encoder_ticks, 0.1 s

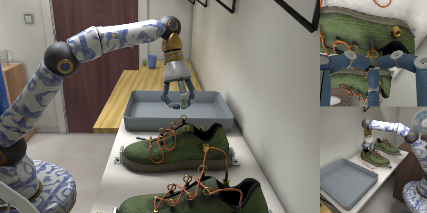R joints -10 31 28 55 -33 93 43, 583 154 1244, 23 -24 -94, 95 -17 27, 15, tips 0 -15 133, 14 7 133, -13 8 132. Torso joints 572. Base. Camera 642 -643 1567, -15 92 -37, 99 17 1
1935,2398,2366,2673,1671,3108,2536,15,0,-15,133,14,7,133,-13,8,132,572,0,0,2048

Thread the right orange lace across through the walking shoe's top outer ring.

1883,2450,2355,2607,1616,3182,2459,15,0,-15,133,14,7,132,-12,7,132,572,0,0,2048
